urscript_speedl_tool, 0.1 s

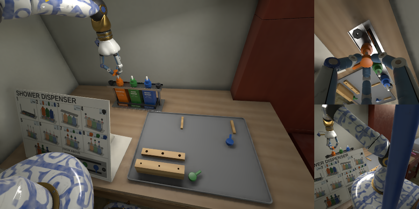R -229 328 617, 0 100 0, 95 1 30, 22, tips 0 -19 146, 17 9 145, -16 9 145. Base. Camera 538, -6 68 73, 100 9 0

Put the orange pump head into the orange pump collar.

speedl(in_tool([0.009, 0.007, 0.020, 0.00, 0.00, 0.00]), a=5)
rq_move(244)
set_thumb([0.000, 0.010, -0.010])
set_index([-0.010, 0.000, -0.010])
set_middle([0.010, -0.010, -0.010])
set_base([0.000, 0.000, 0.00])
